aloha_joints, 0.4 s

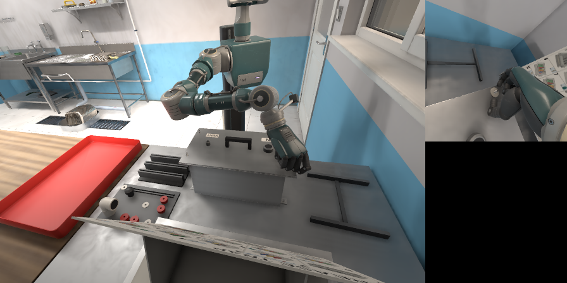R joints 77 39 -70 92 58 -70 37, 647 -95 162, 1 2 -100, 97 25 1, 19, tips 17 23 107, 17 71 108, 6 43 70, -10 41 60, -21 39 55. Torso joints 653. Base. Camera 1012 -395 587, -80 17 -58, 26 96 -9
[1.341, 0.686, -1.228, 1.614, 1.015, -1.227, 0.654, 0.19, 0.017, 0.023, 0.107, 0.017, 0.071, 0.108, 0.006, 0.043, 0.070, -0.010, 0.041, 0.060, -0.021, 0.039, 0.055, 0.653, 0.000, 0.000, 0.000]

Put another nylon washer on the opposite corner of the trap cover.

[1.367, 0.687, -1.212, 1.616, 1.038, -1.258, 0.646, 0.20, 0.016, 0.023, 0.107, 0.017, 0.071, 0.108, 0.006, 0.044, 0.073, -0.010, 0.039, 0.064, -0.021, 0.038, 0.057, 0.653, 0.000, 0.000, 0.000]
